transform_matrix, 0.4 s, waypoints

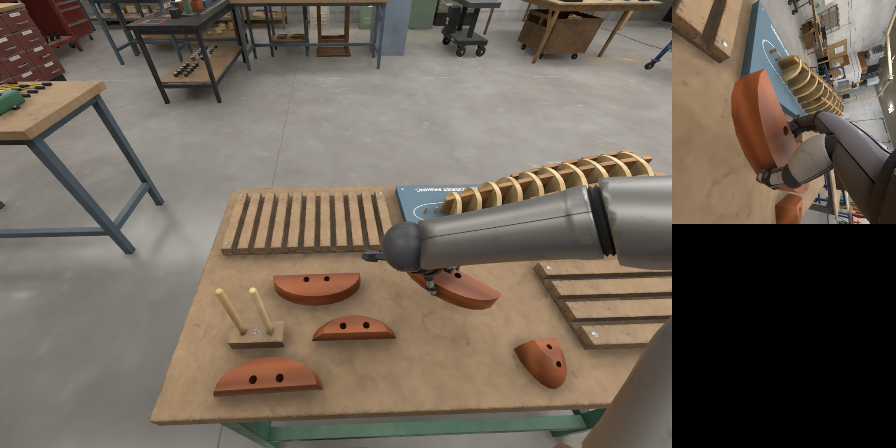R 419 -219 81, -17 -30 -94, 75 -65 7, 52, tips 13 6 104, 20 70 105, 5 71 105, -9 36 47. Base. Camera 131 -4 541, 69 -2 -72, -3 -100 0
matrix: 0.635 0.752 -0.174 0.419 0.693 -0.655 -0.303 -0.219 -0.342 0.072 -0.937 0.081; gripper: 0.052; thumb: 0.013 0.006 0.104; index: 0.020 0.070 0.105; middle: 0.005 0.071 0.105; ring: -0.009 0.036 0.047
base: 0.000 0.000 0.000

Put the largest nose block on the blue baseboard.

matrix: 0.227 0.974 -0.006 0.470 0.913 -0.215 -0.346 -0.189 -0.339 0.073 -0.938 0.116; gripper: 0.037; thumb: 0.013 0.024 0.103; index: 0.019 0.061 0.104; middle: 0.005 0.062 0.103; ring: -0.009 0.036 0.046
